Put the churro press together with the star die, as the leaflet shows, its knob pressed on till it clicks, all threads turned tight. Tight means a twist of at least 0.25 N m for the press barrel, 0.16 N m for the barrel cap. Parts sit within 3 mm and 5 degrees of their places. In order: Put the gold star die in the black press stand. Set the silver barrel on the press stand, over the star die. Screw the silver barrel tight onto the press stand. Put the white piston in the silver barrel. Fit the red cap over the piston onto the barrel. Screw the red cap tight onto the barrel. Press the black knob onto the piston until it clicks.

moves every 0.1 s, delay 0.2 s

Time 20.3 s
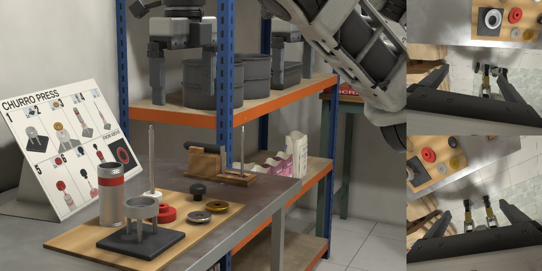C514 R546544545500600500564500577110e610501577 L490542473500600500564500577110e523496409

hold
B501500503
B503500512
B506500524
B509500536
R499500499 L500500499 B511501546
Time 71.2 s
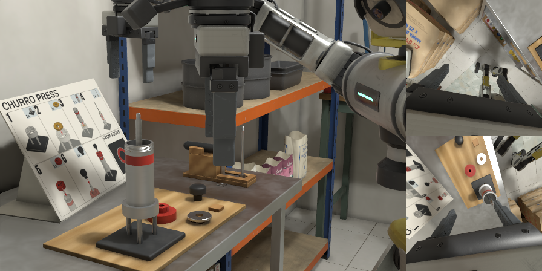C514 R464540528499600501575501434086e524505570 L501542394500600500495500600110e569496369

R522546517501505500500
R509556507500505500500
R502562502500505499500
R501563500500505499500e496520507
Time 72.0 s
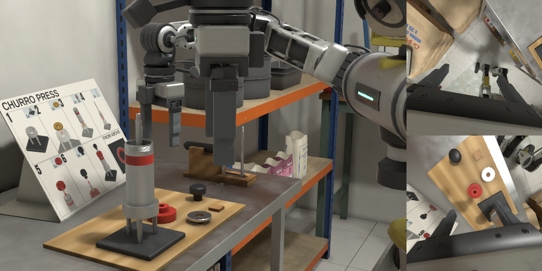C514 R475579540499600501564502424086e529519587 L502542394500600500495500600110e569496369

R500546500
R500531499499502501500
R500516500
hold
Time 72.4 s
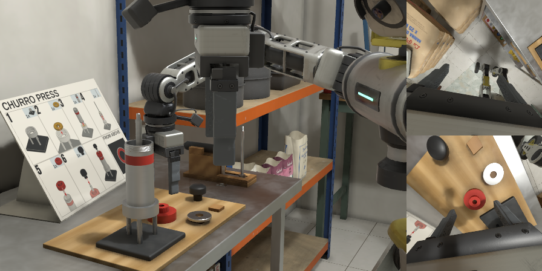C514 R475604540500600502559501420086e525528587 L502542394500600500495500600110e569496369

hold
hold
hold
R500512499
R500525500
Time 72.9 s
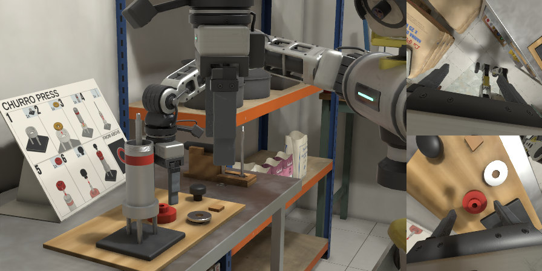C514 R475608540499600501558501419086e525530587 L502542394500600500495500600110e569496369

R500527500
R499520500
R500511500
hold
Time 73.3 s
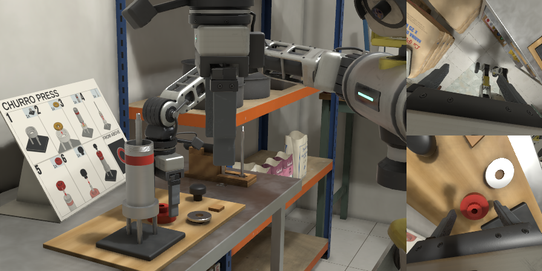C514 R475616540499600501558501419086e524534586 L502542394500600500495500600110e569496369

hold
hold
R500500500500500500460
R500500500500500500460
R500500500500500500460
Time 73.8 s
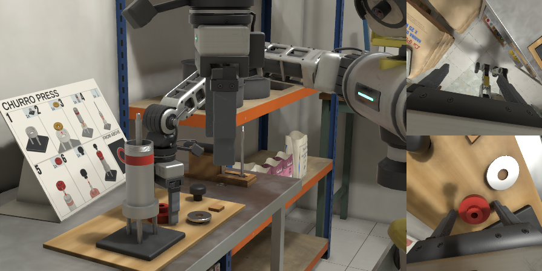C514 R475619540499600501558501419086e523535586 L502542394500600500495500600110e569496369

R500500500500500500490
R500500500500500500490
R500500500500500500490
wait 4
R500494500
R500487500
R500481500e502488500
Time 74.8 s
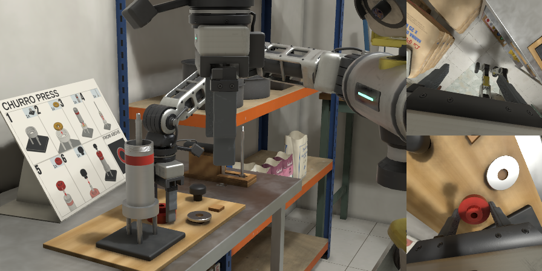C514 R475619540499600501558501419065e523535586 L502542394500600500495500600110e569496369

R500477500500499500500e503487501
R500473500500492499500
R500471500500484500500
R500471500500476500500
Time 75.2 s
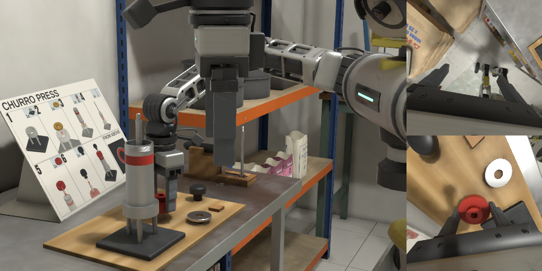C514 R475611540499600501559501419065e524531586 L502542394500600500495500600110e569496369

R500471500501470500500
R500471500500468500500
R500471500500468500500
R500470500500468500500
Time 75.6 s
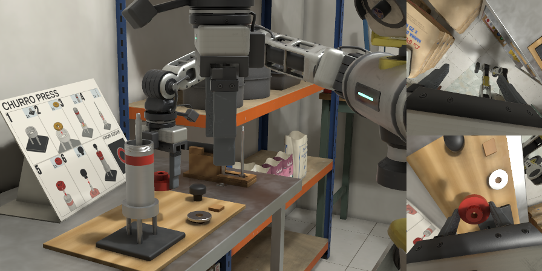C514 R475597540499600501586502449065e527526588 L502542394500600500495500600110e569496369

R500470499500468499500
R500471500500468500500e503489499
R500471500500467500500
R500471500501467500500
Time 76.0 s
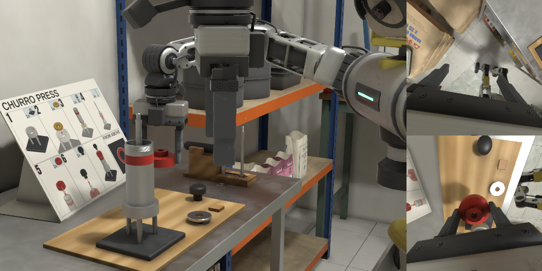C514 R475585540499600500599501488065e529524589 L502542394500600500495500600110e569496369

R499471499501468500500
R499471498500468500500
R499471496500468500500
R499472493500468500500
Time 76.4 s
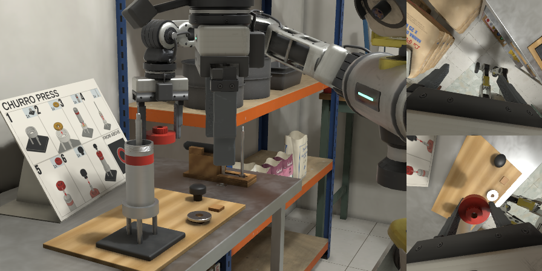C514 R475573540498600500593501537065e529520588 L502542394500600500495500600110e569496369

R498473489500468499500e495489489
R497476485500468500500e493488486
R495478481500468500500
R495482478500468500500
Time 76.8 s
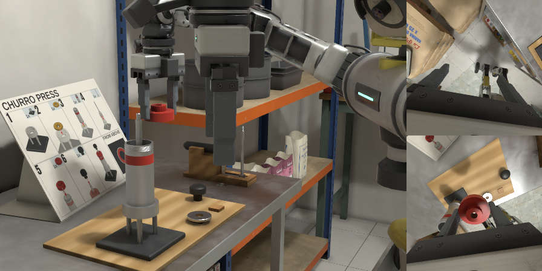C514 R474560537499600499565501576065e528516585 L502542394500600500495500600110e569496369

R494486475500467500500
R494490473500467500500
R494492473500468500500
R494493472500468500500
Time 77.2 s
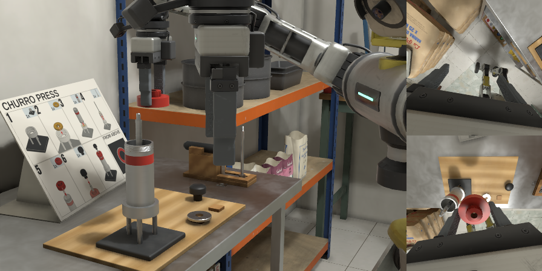C514 R472552527500600499522501598065e523513577 L502542394500600500495500600110e569496369

R494494473500468500500e490495476
R494495475500468501500
R495496479500470501500
R496500484500477500500
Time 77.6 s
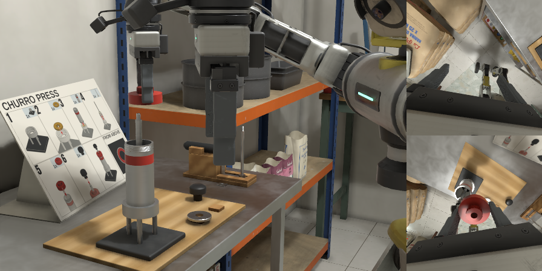C514 R470549515501600499473501596065e518512566 L502542394500600500495500600110e569496369

R497503488500487500500
R498506494500494500500
R499508499
R500506500
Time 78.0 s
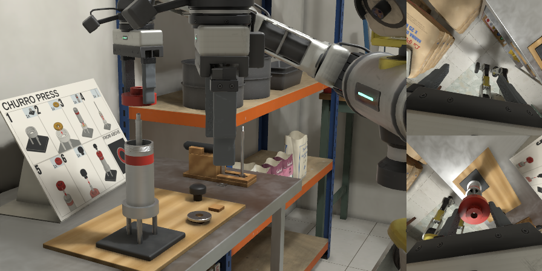C514 R468549508501600499442501581065e514512559 L502542394500600500495500600110e569496369

R500503500
hold
hold
hold
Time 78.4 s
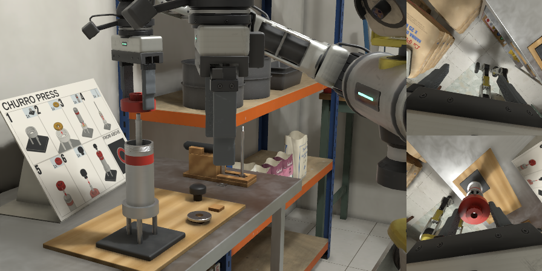C514 R467551507501600499441501581065e514513560 L502542394500600500495500600110e569496369

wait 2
R500504501
R499508501
R499513501
R500515500
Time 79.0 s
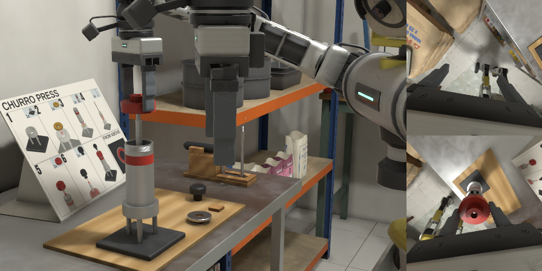C514 R467552508501600499441501581065e514514560 L502542394500600500495500600110e569496369

R500515500
R500513500
R500508500
hold
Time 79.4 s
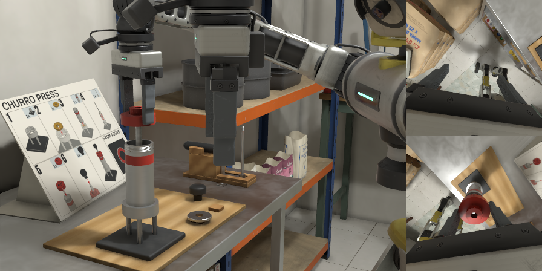C514 R467559508501600499441501581065e514516561 L502542394500600500495500600110e569496369

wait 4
R500500500
R500498500
R500497500
R501498499
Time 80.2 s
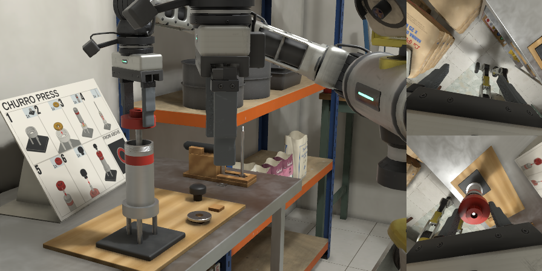C514 R467559508501600499441501581065e513517562 L502542394500600500495500600110e569496369

R501502499
R500504500
R499503501
R500501500
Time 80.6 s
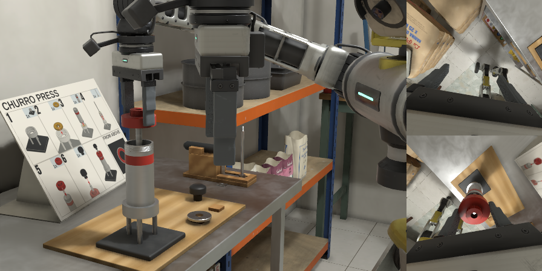C514 R467559507501600499441501581065e513517562 L502542394500600500495500600110e569496369

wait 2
R500500500
hold
R500502500
R500513500
R500523500
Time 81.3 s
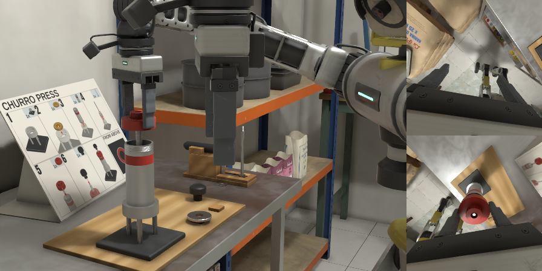C514 R467560508501600499441501581065e513517562 L502542394500600500495500600110e569496369

R500523500
R500515500
R500507500
R500502500
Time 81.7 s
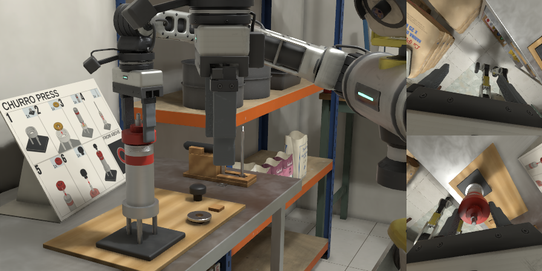C514 R467567508501600499441501581065e513521563 L502542394500600500495500600110e569496369

hold
hold
R500501500500525500500e502495501
R500501500500550500500
R500501500500559500500
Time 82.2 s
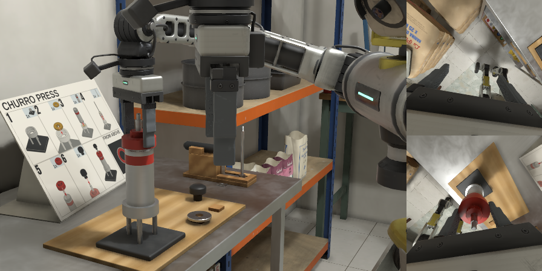C514 R467569508501600499441501581065e513521563 L502542394500600500495500600110e569496369

R500501500500559500500e503493500
R499501500500560500500
R499501500500560500500
R499501501500560500500
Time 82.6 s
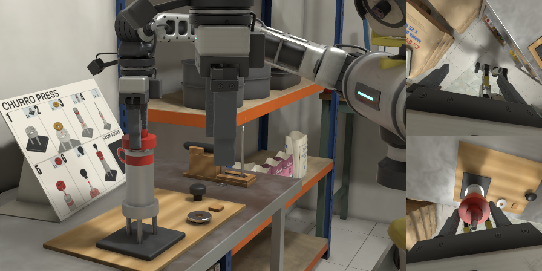C514 R467569508500600499518501598065e514518563 L502542394500600500495500600110e569496369

R499501501500560500500e503491499
R499501501500560500500
R499501501500560500500
R499501501500560500500
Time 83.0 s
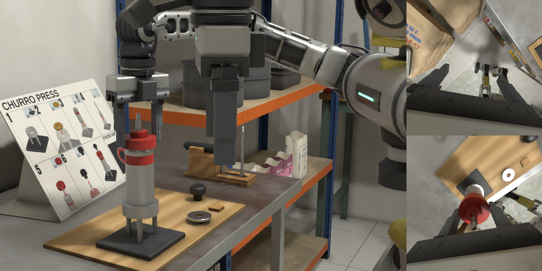C514 R467569508499600499588501547065e515515563 L502542394500600500495500600110e569496369

R500501501500560500500e503490496
R500501501501560500500
R500501501501560500500
R500501501500560500500
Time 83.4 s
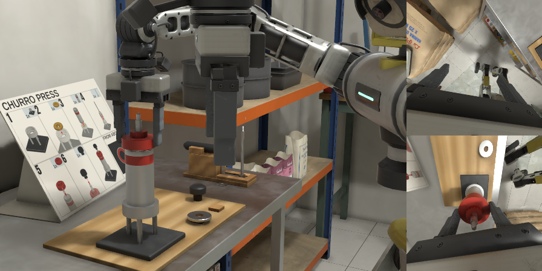C514 R467569508499600500592501460065e516512562 L502542394500600500495500600110e569496369

R500501501500560500500e504489495
R500501501500560500500
R500501501500560500500
R500501501500560500500
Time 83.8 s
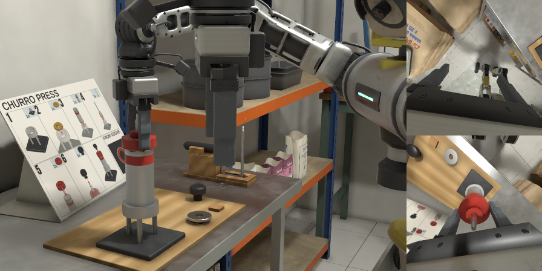C514 R467569508500600501526501403065e517508559 L502542394500600500495500600110e569496369

R501501501500560500500
R501501501500560500500
R501501501500559499500e502495497
R501501501500559499500e499501500
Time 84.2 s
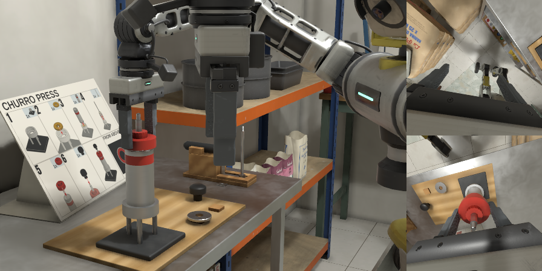C514 R467569508500600501441501420065e518504557 L502542394500600500495500600110e569496369

R501501500500560500500
R501501500500560500500
R500501500500556499500
R500501500500535500500
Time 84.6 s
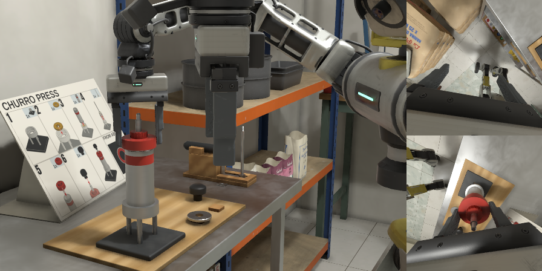C514 R467569508501600500400501496065e519502556 L502542394500600500495500600110e569496369

R501501500500513500500
hold
hold
R500500500500500500500
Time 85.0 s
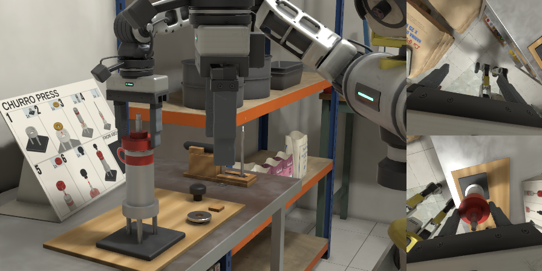C514 R467569508501600499412501548065e520500554 L502542394500600500495500600110e569496369

hold
hold
hold
R500500500500500500510
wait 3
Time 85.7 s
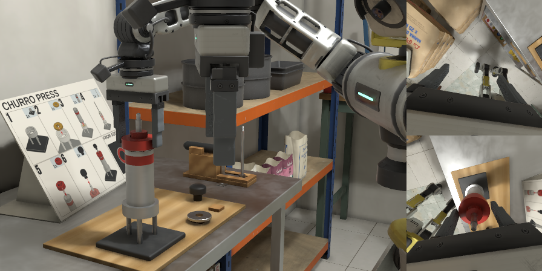C514 R467569508501600499413501549075e520500554 L502542394500600500495500600110e569496369

R500500500500498500500
R500500500500479500500
R500501500500455500500
R500501501500443500500
R500500501500441500500
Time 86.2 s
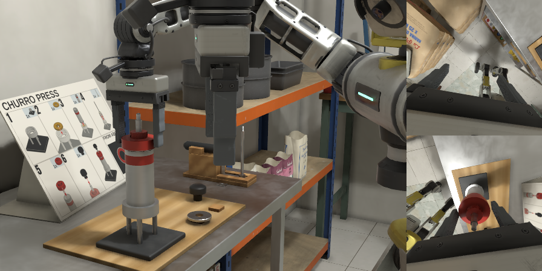C514 R467569507501600499407501537075e520501555 L502542394500600500495500600110e569496369

R500500500500441500500
R500500500500440500500
R500500500500440500500e497507503
R500500500500440500500
